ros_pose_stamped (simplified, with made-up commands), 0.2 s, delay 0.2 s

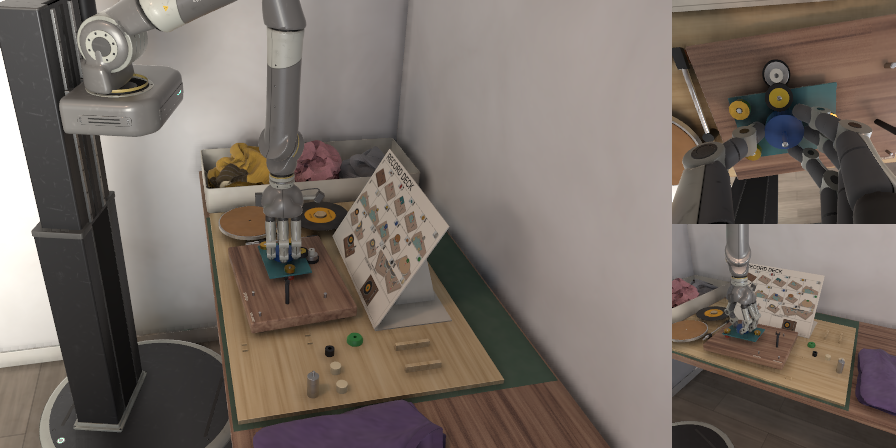R 430 -29 100, 1 -4 -100, 16 -99 4, 49, tips 0 -37 176, 30 20 178, 0 36 178, -30 17 179. Base. Camera 602 -1379 959, -3 87 -50, 100 5 3
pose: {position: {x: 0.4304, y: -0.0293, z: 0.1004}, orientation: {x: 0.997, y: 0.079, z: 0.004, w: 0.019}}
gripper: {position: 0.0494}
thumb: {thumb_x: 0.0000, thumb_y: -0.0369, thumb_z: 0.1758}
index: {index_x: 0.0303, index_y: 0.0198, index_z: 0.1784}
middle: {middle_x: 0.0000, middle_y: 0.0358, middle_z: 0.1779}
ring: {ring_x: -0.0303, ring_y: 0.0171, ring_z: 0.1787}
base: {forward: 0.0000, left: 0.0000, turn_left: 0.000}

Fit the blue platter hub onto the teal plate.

pose: {position: {x: 0.4305, y: -0.0293, z: 0.0994}, orientation: {x: 0.997, y: 0.079, z: 0.004, w: 0.019}}
gripper: {position: 0.0691}
thumb: {thumb_x: 0.0000, thumb_y: -0.0506, thumb_z: 0.1758}
index: {index_x: 0.0303, index_y: 0.0436, index_z: 0.1773}
middle: {middle_x: 0.0000, middle_y: 0.0476, middle_z: 0.1779}
ring: {ring_x: -0.0303, ring_y: 0.0409, ring_z: 0.1776}
base: {forward: 0.0001, left: 0.0000, turn_left: 0.000}
